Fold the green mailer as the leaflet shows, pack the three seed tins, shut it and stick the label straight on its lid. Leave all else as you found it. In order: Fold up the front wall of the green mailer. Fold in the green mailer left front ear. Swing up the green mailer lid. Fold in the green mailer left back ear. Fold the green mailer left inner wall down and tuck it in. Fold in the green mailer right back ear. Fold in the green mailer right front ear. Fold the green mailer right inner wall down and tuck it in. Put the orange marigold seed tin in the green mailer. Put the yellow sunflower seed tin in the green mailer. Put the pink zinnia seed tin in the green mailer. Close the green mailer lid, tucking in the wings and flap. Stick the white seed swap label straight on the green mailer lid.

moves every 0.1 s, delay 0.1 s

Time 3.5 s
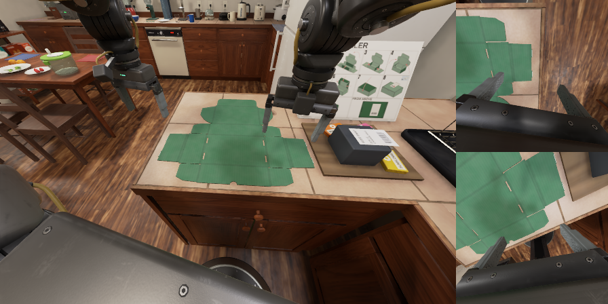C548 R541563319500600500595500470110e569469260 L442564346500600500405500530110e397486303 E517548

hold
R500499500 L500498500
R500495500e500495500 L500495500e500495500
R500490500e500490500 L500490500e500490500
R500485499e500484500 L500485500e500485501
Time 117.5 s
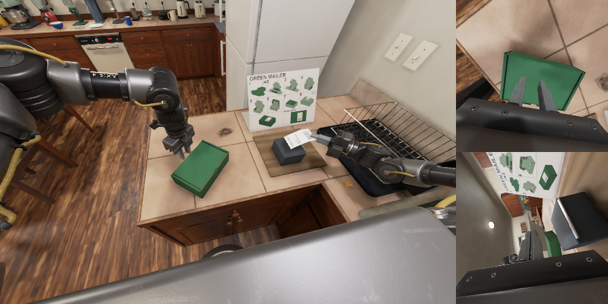C552 R588616359422509561508600495000e654563272 L459623339497600502549500587025e413530309 E488552

R443503486501511501500
R443504486502511502500
R444503487502512502500
R443503486501512501500e481546512
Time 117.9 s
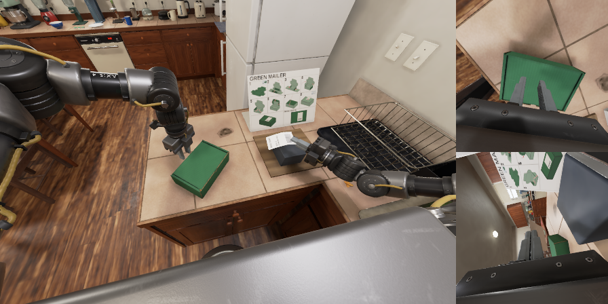C552 R561618353435506575505600496000e651575274 L459623339497600502549500587025e413530308 E488552

R443503486501512501500
R443503487501511501500
R443505486501511501500
R443504486502512501500
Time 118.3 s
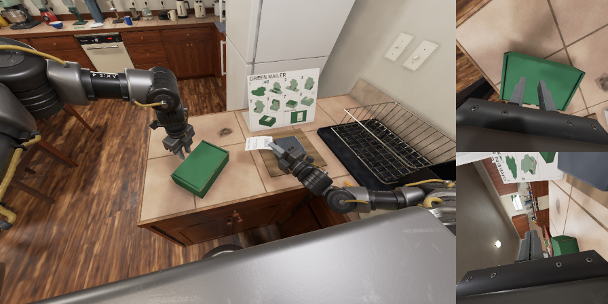C552 R537619347448504585503600497000e637601277 L459623339497600502549500587025e413530308 E488552

R443504486502512501500e426579492
R442503486501512501500e415572486
R442504486501512501500e408562478
R442504486501512501500e404551470
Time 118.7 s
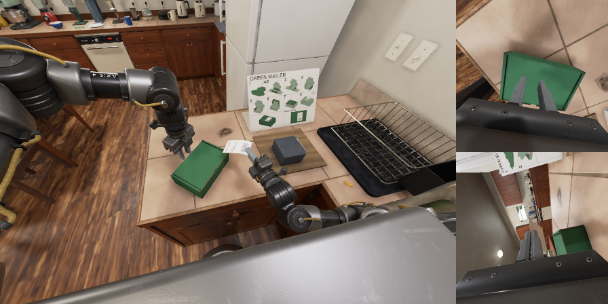C552 R513621342463502593501600498000e603631272 L459623339497600502549500587025e413530308 E488552

R442505486502511500500e404539461
R443507488501511500500
R444513491
R448517494500502501500
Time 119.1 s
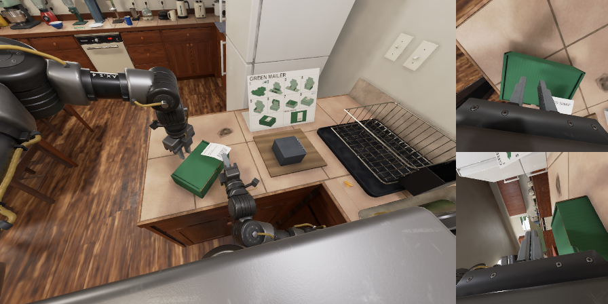C552 R490625338474500597500600500000e567642259 L459623339497600502549500587025e414530309 E488552

R468512498
hold
R500500500
hold
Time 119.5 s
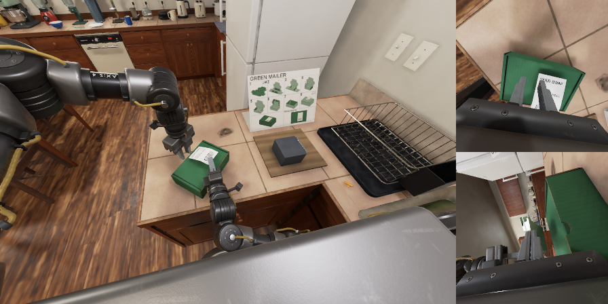C552 R484627338474500597500600500000e559642258 L459623339497600502549500587025e413530308 E488552

hold
R500500500
R500502500 L500502502
R500510501 L506509511
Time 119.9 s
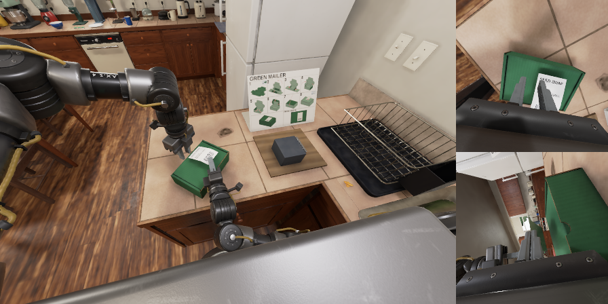C552 R484627338474500597500600500000e559642258 L459623339497600502549500587025e414530308 E488552

R499519501 L511517519
R499519502 L514522523
R499514501e502500502 L512525521
R500509500 L507526512
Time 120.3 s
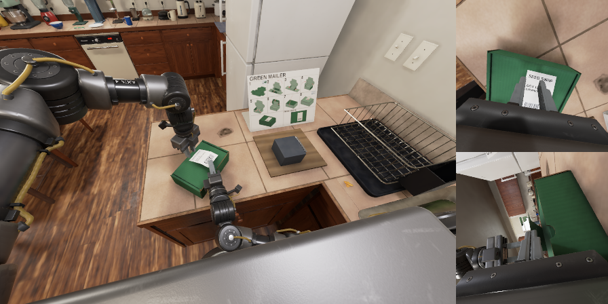C552 R483634338474500597499600500000e559643257 L464632347497600501549500587025e422537311 E488552

R500506499 L502525504
L499522500
R499500500 L499518500
R499497501 L501511500
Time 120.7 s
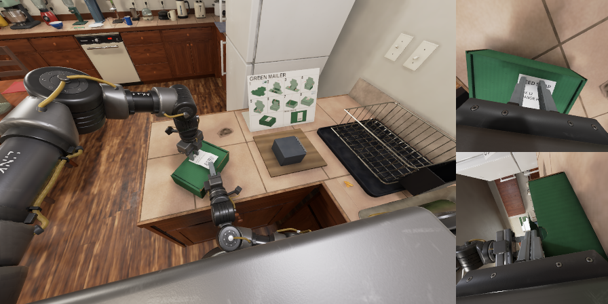C552 R483636338474500597500600500000e560643258 L465640349497600502549500587025e425543313 E488552

R500496501500500500510
R501497501
hold
R500500501
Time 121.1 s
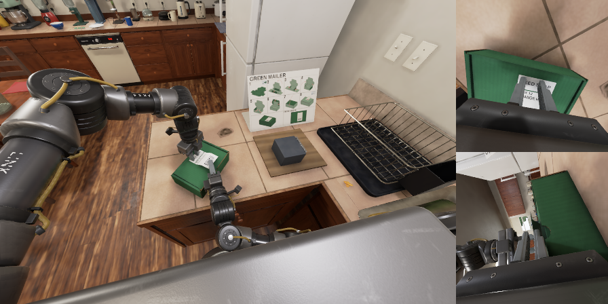C552 R483635339474500597500600500010e560643258 L464640349497600502549500587025e425544313 E488552

R501500498
R505499482
R509497464500500500520
R513490453e510503453
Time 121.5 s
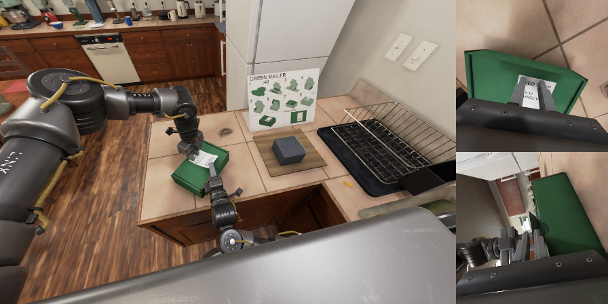C552 R486633328474500597500600500017e562643252 L464640349497600502549500587025e425544313 E488552

R513482453500500500540e509500446 L501507500
R513477454500500500540 L501501499
R512476460501501500540 L504495498
R508484475501501500527 L512494494
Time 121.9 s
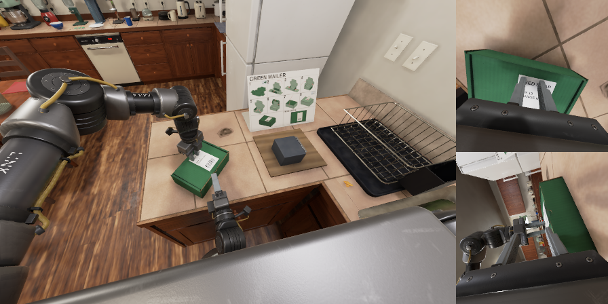C552 R490625311474501597500600499067e566643232 L465640348497600502549500587025e425543312 E488552

R503493491 L519497490
L516507491
L507514496
L501511499
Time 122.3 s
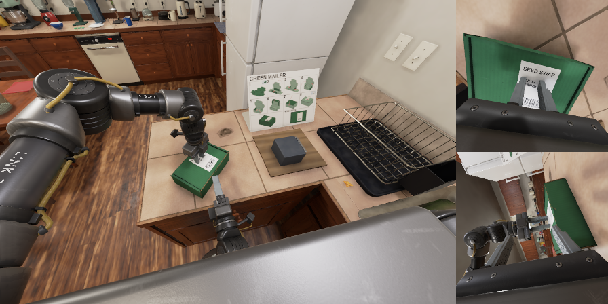C552 R491624309474500597500600500080e565642230 L470640345497600502549500587025e427544313 E488552

L500507500
L501501499
L503495498
L512494493
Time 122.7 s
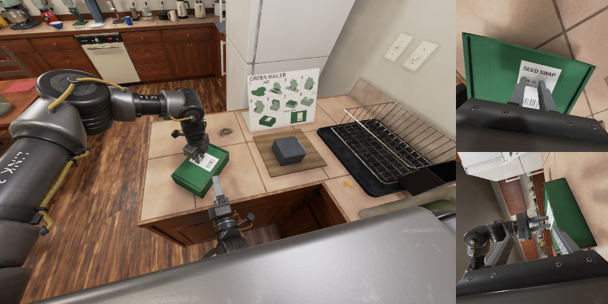C553 R491624309474500597500600500080e566642229 L472639344497600502549500587025e428544312 E488552

L518497489e510496501
L516506490
L507513496
L502511500
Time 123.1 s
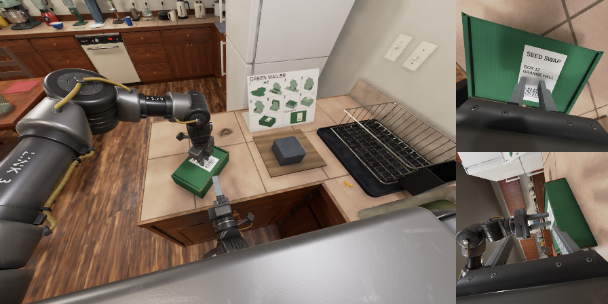C552 R491624309474500597500600500080e565643230 L476641342497600502549500587025e431545314 E488552

L500507501
L501501500
L503495499
L512494494
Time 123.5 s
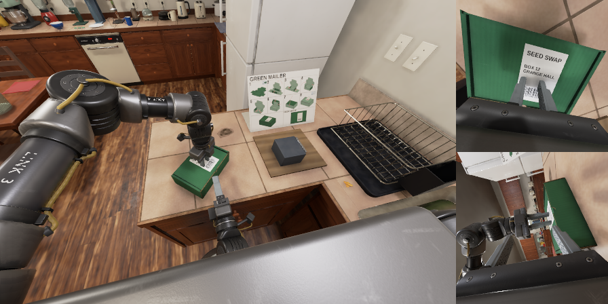C553 R491624309474500597500600500080e566642229 L478640341497600502549500587025e432544313 E488552

L519497489
L515506490
L507513496
L501512500
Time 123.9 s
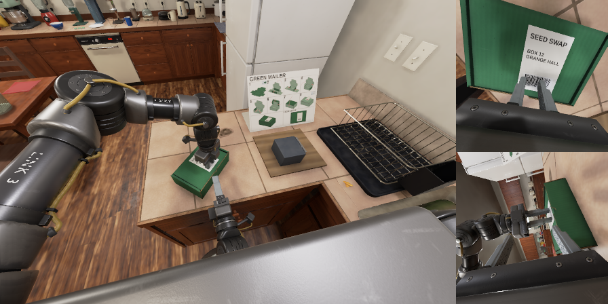C552 R491624309474500597500600500080e565642230 L482641338497600502549500587025e435545314 E488552

R499501501
hold
hold
hold
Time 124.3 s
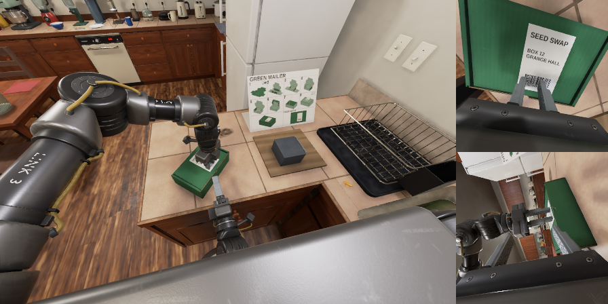C552 R491624309474500597500600500080e566642230 L483641339497600502549500587025e436546314 E488552

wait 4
L501502501
L502495503
R500500502 L504494508
L506496511
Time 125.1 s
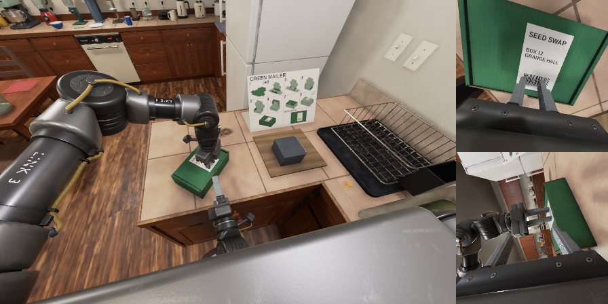C552 R491624309474500597500600500080e566642229 L484640340497600502549500587025e437544313 E488552

L505506508
L503513504
L500511502
R500501501 L500507502
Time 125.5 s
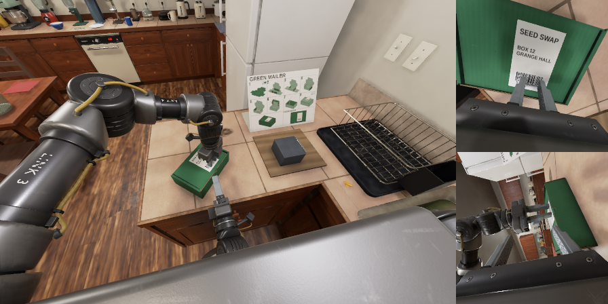C552 R491624309474500597500600500080e565643231 L485641342497600502549500587025e439546314 E488552

L499501502
L497495503
L488493508
L481496510
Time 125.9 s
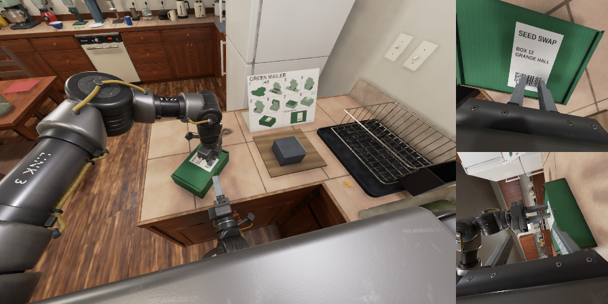C553 R491624309474500597500600500080e565642229 L483640343497600502549500587025e438545313 E488552

L484505508500500500500
L492513504
L499511501e502504500
L500507501
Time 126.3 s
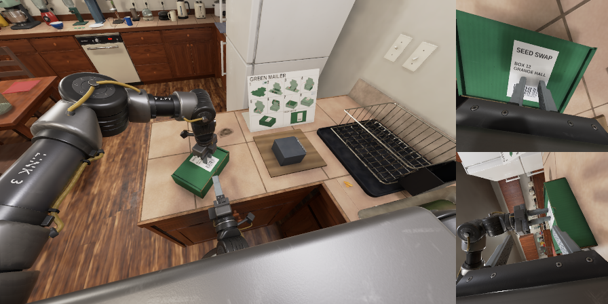C552 R491624309474499597500600500080e565642231 L479641346497600502549500587025e436545314 E488552

L499501501
L497495503
L488493508
L481495510
